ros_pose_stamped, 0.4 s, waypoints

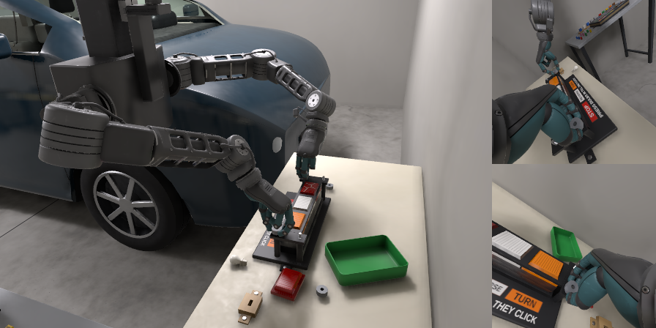R 539 -170 962, 0 -1 -100, 100 -10 0, 18, tips 14 31 124, 24 64 126, 6 62 125, -10 42 56. L 540 131 963, -1 1 -100, 6 100 1, 18, tips 15 -30 124, 25 -62 126, 5 -63 125, -10 -42 56. Base. Camera 770 -866 1517, -36 82 -45, 93 37 -6
right_pose: {position: {x: 0.5386, y: -0.1702, z: 0.9615}, orientation: {x: 0.741, y: 0.671, z: 0.000, w: 0.003}}
right_gripper: {position: 0.0175}
right_thumb: {thumb_x: 0.0141, thumb_y: 0.0309, thumb_z: 0.1240}
right_index: {index_x: 0.0235, index_y: 0.0644, index_z: 0.1258}
right_middle: {middle_x: 0.0061, middle_y: 0.0624, middle_z: 0.1249}
right_ring: {ring_x: -0.0099, ring_y: 0.0423, ring_z: 0.0562}
left_pose: {position: {x: 0.5399, y: 0.1310, z: 0.9629}, orientation: {x: -0.031, y: -0.999, z: -0.003, w: 0.003}}
left_gripper: {position: 0.0175}
left_thumb: {thumb_x: 0.0150, thumb_y: -0.0299, thumb_z: 0.1241}
left_index: {index_x: 0.0245, index_y: -0.0620, index_z: 0.1259}
left_middle: {middle_x: 0.0054, middle_y: -0.0628, middle_z: 0.1248}
left_ring: {ring_x: -0.0100, ring_y: -0.0422, ring_z: 0.0563}
base: {forward: 0.0000, left: 0.0000, turn_left: 0.000}

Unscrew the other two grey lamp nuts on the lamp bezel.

right_pose: {position: {x: 0.5388, y: -0.1701, z: 0.9623}, orientation: {x: 0.480, y: 0.877, z: 0.003, w: 0.006}}
right_gripper: {position: 0.0029}
right_thumb: {thumb_x: 0.0170, thumb_y: 0.0483, thumb_z: 0.1185}
right_index: {index_x: 0.0217, index_y: 0.0518, index_z: 0.1220}
right_middle: {middle_x: 0.0062, middle_y: 0.0551, middle_z: 0.1218}
right_ring: {ring_x: -0.0099, ring_y: 0.0420, ring_z: 0.0565}
left_pose: {position: {x: 0.5410, y: 0.1311, z: 0.9628}, orientation: {x: 0.272, y: -0.962, z: -0.003, w: 0.003}}
left_gripper: {position: 0.0021}
left_thumb: {thumb_x: 0.0177, thumb_y: -0.0483, thumb_z: 0.1185}
left_index: {index_x: 0.0222, index_y: -0.0515, index_z: 0.1227}
left_middle: {middle_x: 0.0055, middle_y: -0.0568, middle_z: 0.1218}
left_ring: {ring_x: -0.0100, ring_y: -0.0427, ring_z: 0.0557}
base: {forward: -0.0002, left: 0.0000, turn_left: 0.000}
